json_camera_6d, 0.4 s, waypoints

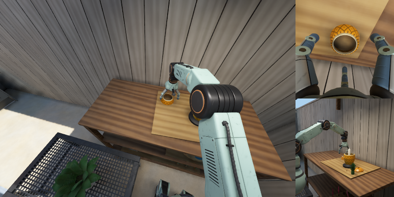R 170 -35 793, 0 56 83, -87 -41 28, 137, tips 0 -77 147, 67 38 147, -66 38 147. Base. Camera 672, 0 -65 -76
{"arm": {"position": [0.170, -0.035, 0.793], "rotation": [-0.499, 0.715, -0.490, -0.867, -0.414, 0.278], "gripper": 0.137, "thumb": [0.000, -0.077, 0.147], "index": [0.067, 0.038, 0.147], "middle": [-0.066, 0.038, 0.147]}, "base": [0.000, 0.000, 0.000]}

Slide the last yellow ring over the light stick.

{"arm": {"position": [0.168, -0.027, 0.808], "rotation": [-0.477, 0.724, -0.498, -0.879, -0.399, 0.262], "gripper": 0.138, "thumb": [0.000, -0.077, 0.147], "index": [0.067, 0.038, 0.147], "middle": [-0.067, 0.038, 0.147]}, "base": [0.000, 0.000, 0.000]}
